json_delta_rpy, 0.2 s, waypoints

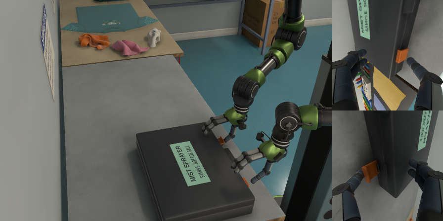R 347 -100 57, 71 4 -71, 71 4 71, 93, tips 0 -56 146, 12 54 147, -12 54 147. L 330 160 98, 70 4 -71, -71 -4 -71, 90, tips 0 53 146, 12 -54 147, -12 -54 147. Base. Camera 758 881 884, -18 -81 -56, -98 21 0

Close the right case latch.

{"right": {"position": {"x": 4.5, "y": 1.2, "z": 4.8}, "rotation": {"roll": 0.0, "pitch": -0.1, "yaw": 0.0}, "grip": 0.73, "thumb": {"thumb_x": 0.0, "thumb_y": 0.5, "thumb_z": 0.1}, "index": {"index_x": 0.0, "index_y": 0.4, "index_z": 0.0}, "middle": {"middle_x": 0.0, "middle_y": 0.2, "middle_z": 0.7}}, "left": {"position": {"x": -11.2, "y": -0.5, "z": 4.8}, "rotation": {"roll": -0.1, "pitch": 0.0, "yaw": 0.0}, "grip": 0.73, "thumb": {"thumb_x": 0.0, "thumb_y": 3.1, "thumb_z": -1.0}, "index": {"index_x": 0.0, "index_y": -0.4, "index_z": 0.0}, "middle": {"middle_x": 0.0, "middle_y": -0.5, "middle_z": 0.1}}, "base": {"forward": -0.1, "left": 0.2, "turn_left": 0.0}}
